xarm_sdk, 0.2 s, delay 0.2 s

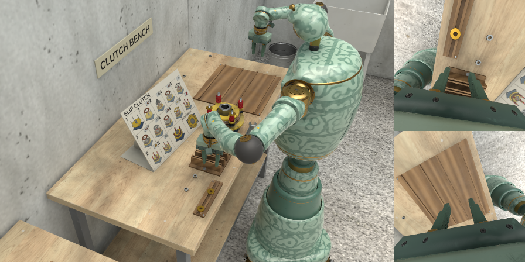R 369 -390 216, 0 0 -100, -98 20 0, 43. L 322 361 96, 0 -1 -100, 100 5 0, 44. Base. Camera -143 1514 1273, 32 -70 -63, -91 -41 -1
right.set_servo_cartesian([369.5, -390.1, 216.1, 180.0, 0.1, -101.4])
right.set_gripper_position(331)
left.set_servo_cartesian([322.1, 360.8, 96.4, 180.0, 0.3, 93.1])
left.set_gripper_position(337)
base.move(0.0, 0.0, 0.0)

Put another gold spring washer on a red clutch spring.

right.set_servo_cartesian([369.3, -390.1, 216.2, 180.0, 0.0, -101.4])
left.set_servo_cartesian([289.7, 431.9, 57.7, 179.7, -0.1, 90.3])
